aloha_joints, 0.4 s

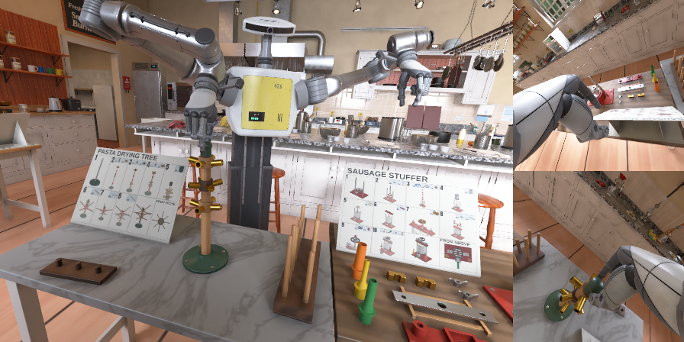R joints 104 84 -98 132 -110 76 -84, 479 -277 354, -6 2 -100, 92 -39 -7, 14, tips 15 28 134, 16 71 135, 7 47 77, -11 43 70. L joints 92 122 -74 122 -79 65 -156, 427 421 504, 0 0 -100, -100 0 0, 24, tips 14 -23 134, 17 -78 135, 7 -47 80, -11 -43 71. Torso joints 793. Base. Camera 1129 -312 471, -93 26 -27, 26 97 6
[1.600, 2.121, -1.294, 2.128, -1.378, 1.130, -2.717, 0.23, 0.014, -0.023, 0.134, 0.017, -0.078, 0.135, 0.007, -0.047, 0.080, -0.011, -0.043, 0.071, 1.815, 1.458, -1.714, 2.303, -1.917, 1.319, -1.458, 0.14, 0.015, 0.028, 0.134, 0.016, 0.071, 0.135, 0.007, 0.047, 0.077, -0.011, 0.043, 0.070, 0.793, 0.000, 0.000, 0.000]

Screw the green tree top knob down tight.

[1.598, 2.120, -1.296, 2.128, -1.380, 1.128, -2.717, 0.23, 0.014, -0.023, 0.134, 0.016, -0.079, 0.135, 0.007, -0.047, 0.081, -0.011, -0.043, 0.071, 1.825, 1.277, -1.726, 2.203, -1.772, 1.618, -0.874, 0.01, 0.018, 0.056, 0.124, 0.021, 0.043, 0.124, 0.007, 0.047, 0.073, -0.011, 0.043, 0.066, 0.793, 0.000, 0.000, 0.000]
